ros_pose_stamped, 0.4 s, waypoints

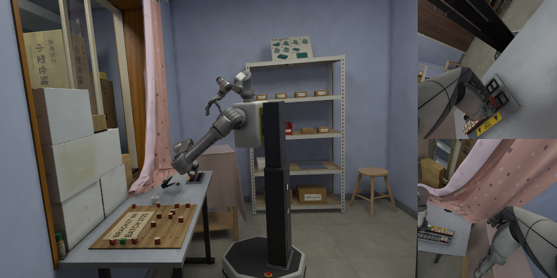R 407 -242 483, 0 0 -100, 100 0 0, 104, tips 9 -10 133, 25 112 135, 7 113 135, -11 113 131. L 496 29 61, 32 -25 -91, 90 38 21, 8, tips 16 -34 134, 18 -67 136, 7 -48 67, -12 -47 60. Base. Camera -474 1725 598, 43 -89 -14, -90 -42 -7
right_pose: {position: {x: 0.4068, y: -0.2418, z: 0.4832}, orientation: {x: -0.707, y: -0.707, z: 0.001, w: 0.001}}
right_gripper: {position: 0.1037}
right_thumb: {thumb_x: 0.0088, thumb_y: -0.0100, thumb_z: 0.1331}
right_index: {index_x: 0.0249, index_y: 0.1123, index_z: 0.1349}
right_middle: {middle_x: 0.0065, middle_y: 0.1127, middle_z: 0.1353}
right_ring: {ring_x: -0.0114, ring_y: 0.1131, ring_z: 0.1313}
left_pose: {position: {x: 0.4959, y: 0.0289, z: 0.0607}, orientation: {x: 0.559, y: 0.803, z: -0.013, w: 0.209}}
left_gripper: {position: 0.0078}
left_thumb: {thumb_x: 0.0158, thumb_y: -0.0336, thumb_z: 0.1340}
left_index: {index_x: 0.0175, index_y: -0.0668, index_z: 0.1357}
left_middle: {middle_x: 0.0070, middle_y: -0.0484, middle_z: 0.0673}
left_ring: {ring_x: -0.0115, ring_y: -0.0467, ring_z: 0.0604}
base: {forward: 0.0000, left: 0.0000, turn_left: 0.000}

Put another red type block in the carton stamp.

right_pose: {position: {x: 0.4066, y: -0.2418, z: 0.4833}, orientation: {x: -0.707, y: -0.707, z: 0.001, w: 0.001}}
right_thumb: {thumb_x: 0.0088, thumb_y: -0.0099, thumb_z: 0.1331}
left_pose: {position: {x: 0.4955, y: 0.0290, z: 0.0527}, orientation: {x: 0.559, y: 0.802, z: -0.012, w: 0.209}}
left_gripper: {position: 0.0000}
left_thumb: {thumb_x: 0.0187, thumb_y: -0.0534, thumb_z: 0.1272}
left_index: {index_x: 0.0203, index_y: -0.0464, index_z: 0.1284}
left_middle: {middle_x: 0.0070, middle_y: -0.0485, middle_z: 0.0672}
left_ring: {ring_x: -0.0116, ring_y: -0.0468, ring_z: 0.0604}
base: {forward: 0.0001, left: 0.0000, turn_left: 0.000}
